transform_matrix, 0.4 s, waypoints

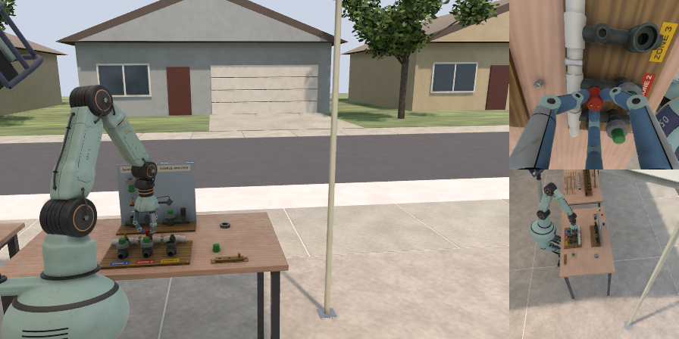R 307 -164 87, 0 0 -100, -92 39 0, 19, tips 0 -17 146, 16 9 146, -15 9 146. Base. Camera -1205 -464 685, 97 -8 -23, -9 -100 -1
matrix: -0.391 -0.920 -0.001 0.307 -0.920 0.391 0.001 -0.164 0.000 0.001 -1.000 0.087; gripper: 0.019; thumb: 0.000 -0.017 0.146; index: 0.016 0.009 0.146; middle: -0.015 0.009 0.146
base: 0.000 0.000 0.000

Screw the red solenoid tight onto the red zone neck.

matrix: -0.232 -0.973 -0.001 0.307 -0.973 0.232 -0.001 -0.164 0.001 0.001 -1.000 0.085; gripper: 0.021; thumb: 0.000 -0.019 0.146; index: 0.018 0.010 0.146; middle: -0.017 0.011 0.146
